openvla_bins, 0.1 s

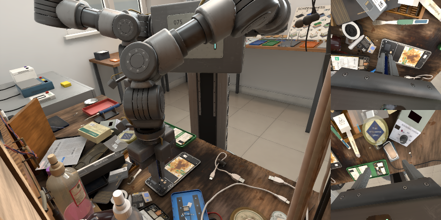R -81 5 724, 11 88 46, -68 -27 68, 88. L -19 167 508, 11 88 46, 69 -40 60, 8. Base. Camera 425, -11 -88 -47

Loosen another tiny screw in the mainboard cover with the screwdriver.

128 128 128 128 128 128 204 128 128 128 123 89 107 0 128 128 128
